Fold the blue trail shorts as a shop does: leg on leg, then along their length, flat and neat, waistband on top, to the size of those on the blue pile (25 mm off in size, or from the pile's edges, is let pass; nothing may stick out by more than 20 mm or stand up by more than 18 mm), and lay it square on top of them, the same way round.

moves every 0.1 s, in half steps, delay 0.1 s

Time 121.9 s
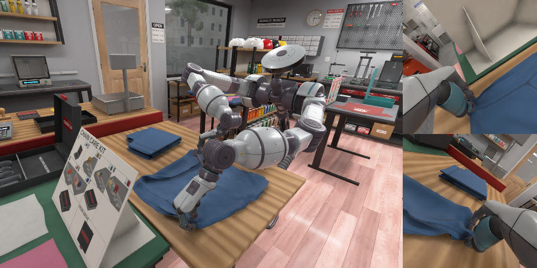C523 R516638502499600501423499563012t521545653i530587654m506568654e490541576 L498633375506600506570492571000t522455654i532437655m505442654e615580444

Rt500504500m500495500
Rt500504500m500495500
Rt500505500
Rt500506499
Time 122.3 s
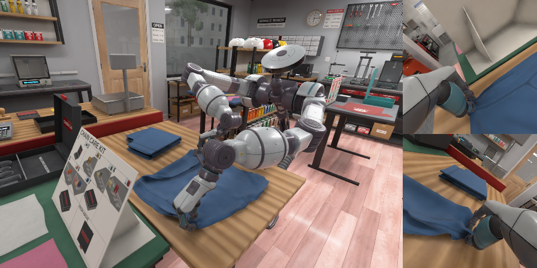C523 R516638502499600501423499563006t522549654i530587654m505563655e490541576 L498633375506600506570492571000t522455654i532437655m505442654e615580444

Ri500498500m501497498
R500504498t501516494i500491498m501493496
R500498500t502525489i500484496m501489494
R498486500t502528487i500483495m501488494
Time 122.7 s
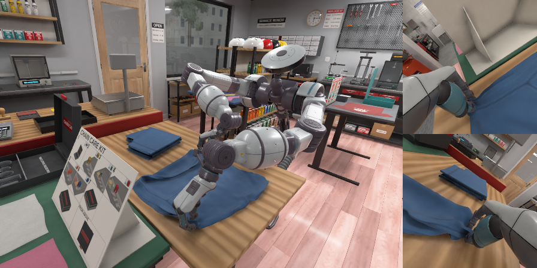C523 R516638502499600501423499563000t523553653i530585654m506562655e490541576 L498633375506600506570492571000t522455654i532437655m505442654e615580444

R496470501t502521490m501493496
R493458504t501519491e503468516
R491454508e509448516
R487454509e512444518
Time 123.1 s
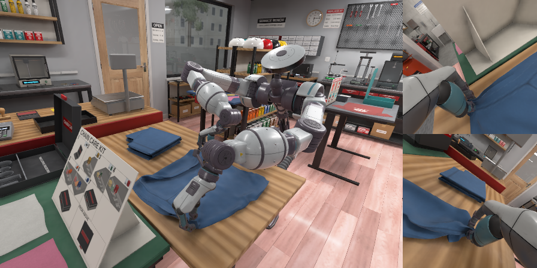C523 R515633502500600500422500563000t524562650i530582654m507555652e490538578 L498634375506600506570492571000t522455654i532437655m505442654e615580444

R486456509500496500500i499485496e507456523
R482460512500492500500e500470531
R478458513500492500500
R473460516500492500500
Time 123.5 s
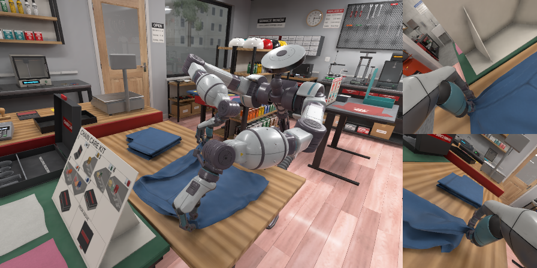C523 R512623504500600500421500561000t523562650i530582654m507555652e491528584 L498634375506600506570492571000t522455654i532437655m505442654e615580444

R469462519500492500500
R467466519500492500500
R467470517500494500500
R473476516500494502500
